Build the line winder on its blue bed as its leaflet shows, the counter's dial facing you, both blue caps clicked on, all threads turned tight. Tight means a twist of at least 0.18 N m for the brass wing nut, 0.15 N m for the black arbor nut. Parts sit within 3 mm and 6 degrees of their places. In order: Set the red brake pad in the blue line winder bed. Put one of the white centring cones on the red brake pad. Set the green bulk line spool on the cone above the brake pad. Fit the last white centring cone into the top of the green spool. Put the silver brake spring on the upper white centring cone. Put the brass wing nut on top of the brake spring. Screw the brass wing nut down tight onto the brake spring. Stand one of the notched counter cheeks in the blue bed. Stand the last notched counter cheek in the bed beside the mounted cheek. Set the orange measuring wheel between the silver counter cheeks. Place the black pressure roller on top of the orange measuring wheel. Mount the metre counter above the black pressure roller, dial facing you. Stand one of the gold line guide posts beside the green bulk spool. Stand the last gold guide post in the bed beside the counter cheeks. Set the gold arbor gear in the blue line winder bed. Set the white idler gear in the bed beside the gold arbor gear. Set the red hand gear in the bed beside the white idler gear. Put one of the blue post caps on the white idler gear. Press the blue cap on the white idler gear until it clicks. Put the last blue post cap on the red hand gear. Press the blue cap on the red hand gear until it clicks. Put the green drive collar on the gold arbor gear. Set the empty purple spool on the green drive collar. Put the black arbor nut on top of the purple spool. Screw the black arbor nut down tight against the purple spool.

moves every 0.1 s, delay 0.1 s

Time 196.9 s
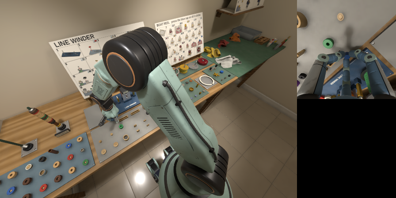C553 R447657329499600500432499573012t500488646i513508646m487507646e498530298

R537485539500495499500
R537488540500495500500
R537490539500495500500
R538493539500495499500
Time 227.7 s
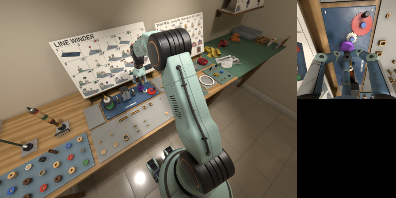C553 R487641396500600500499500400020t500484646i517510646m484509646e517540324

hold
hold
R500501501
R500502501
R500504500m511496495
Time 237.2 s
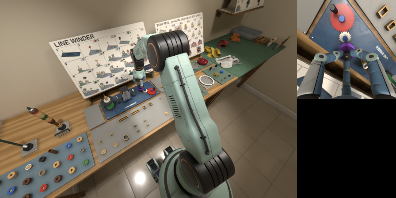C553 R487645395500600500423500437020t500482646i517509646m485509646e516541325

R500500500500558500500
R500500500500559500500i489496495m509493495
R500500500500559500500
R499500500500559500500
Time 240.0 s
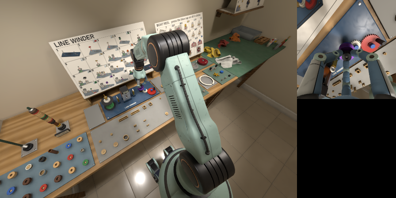C553 R487646395500600500581500442024t500480647i517511646m482509646e516541325

R500500500500443500500t500497500i502501500
R500500500500442500500t500498500m499501500
R500500500499442500500m499501500
R500500500499441500500
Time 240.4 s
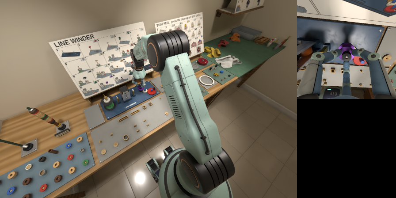C553 R487646395500600500597500524030t500477647i520512646m480511646e516541325

R500500500500441500500
R500500500500441500500
R500500500500442500500i501500500
R500500500499441500500
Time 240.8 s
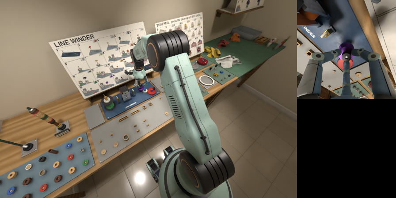C553 R487646395500600500544500590030t500476647i520512646m480512646e516541325

R500500500499441500500
R500500500500442501500
R500500500500441501500
R501500500500441500500
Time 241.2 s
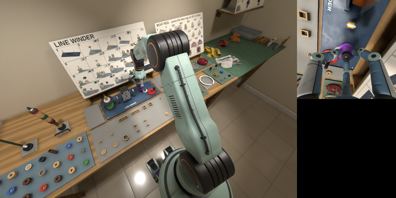C553 R487646395500600500468500595031t500476647i521512646m480512646e516541325

R500500500500441500500
R500500500500441500500
R500500500500442500500
R500500500500441500500
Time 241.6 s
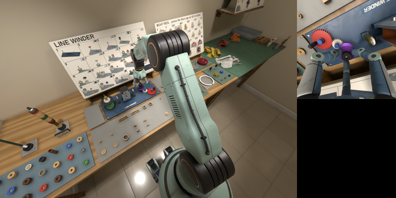C553 R487646395499600500403499526031t500476647i521512646m480512646e516541325

R500500500500441500500
R500500500500441500500
R500500500500441500500
R500500500500441500500
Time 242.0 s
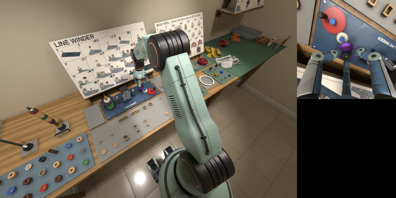C553 R487646395499600500419500442031t500476647i521512646m480512646e516541325

R500500500500441500500
R500500500500441500500
R500500500500446500500
R500500500500467500500
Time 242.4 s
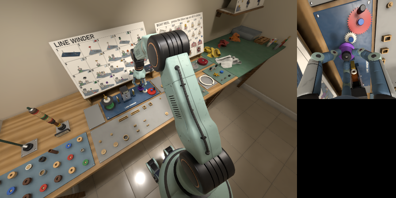C553 R487646395500600500492500400031t500476647i521512646m480512646e516541325

R500500500500487500500
hold
hold
Rt500505500i496498500m504498500
hold
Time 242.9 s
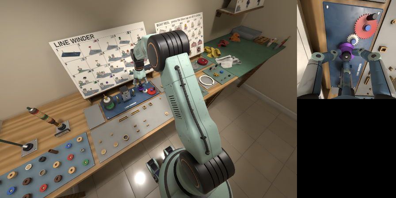C553 R487646395500600500513500401031t500476647i521512646m480512646e516541325

Rt500505500m504498500
Ri496498500m504498500
Rt500500499m500499500
Rt500502499i499500499m502499499
Rt500506498i495497498m506497497
Rt500508497i493496496m508495496
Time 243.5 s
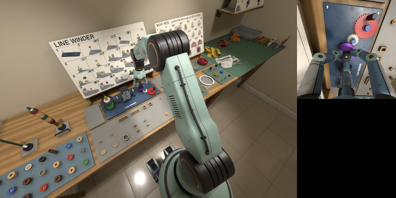C553 R487646395500600500513500401023t500480647i517510646m483510647e516541325

R500500500500504500500
R500500500500524500500
R500500500500546500500
R500500500500557499500m508495496
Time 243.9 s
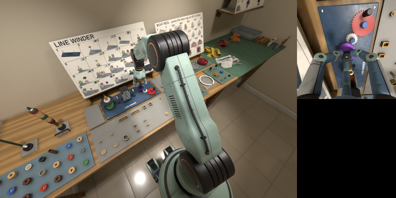C553 R487646395500600500488500401021t500482646i516509646m484510646e516541325

R500500500500558499500t500507497i492496496m508494496
R500500500500560500500t500508497i491495496m509493495
R500500500501559500500t500509496i490495495m510492495
R500500500500559500500
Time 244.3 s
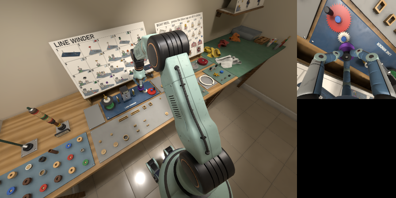C553 R487646395500600500416500446020t500482646i517509646m485510646e516542325

R500500500500558500500m509492495
R500500500500558500500
R500500500500560500500
R500500500500560500500
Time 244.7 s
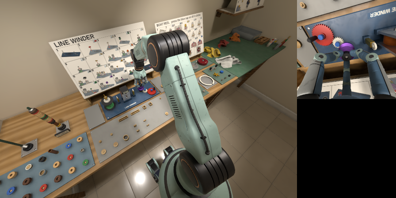C553 R487646395500600500405500530020t500482646i516509646m485510646e516541325

R499500500500559500500
R499500500500559500500
R500500500500559500500
R500500500500559500500
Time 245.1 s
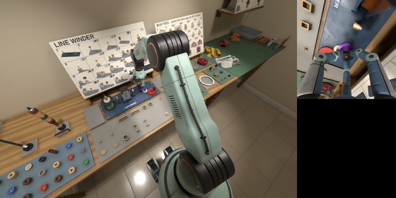C553 R487646395500600500462500593020t500482646i516509646m484509646e516541325

R500500500500559500500
R500500500500559500500i490496496
R500500500500559499500
R500500500500560499500
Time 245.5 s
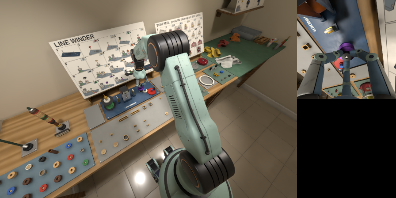C553 R487646395500600500537500593020t500482646i516509646m484509646e516541325

R500500500501559500500
R500500500501559500500
R500500500500559500500
R500500500500559500500
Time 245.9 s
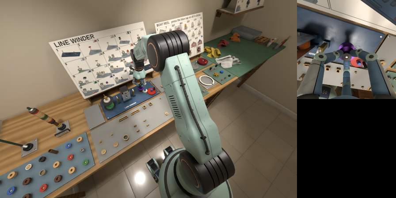C553 R487646395500600500598500519020t500482646i516509646m484509646e516541325

R500500500500558499500
R500500500500559499500
R500500500501555500500
R500500500501534500500
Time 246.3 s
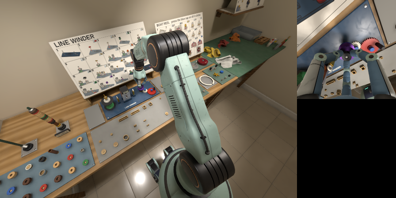C553 R487646395500600500578500438020t500482646i516509646m485509646e516542325

R500500500500513500500
hold
hold
R500500500500499500500t500506497i492497496m507493496
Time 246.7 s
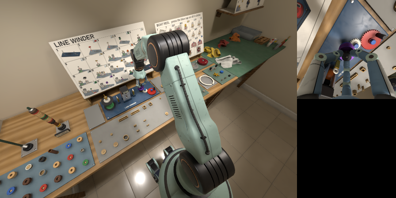C553 R487646395499600500563500423020t500482646i516509646m485510646e516541325

R500500500500494500500t500502499i497499499m502498499
R500500500500475500500t500499500i501501500m499501500
R500500500500455500500t500497500i503501500m497502500
R500500500500445500500t500496500i504501500
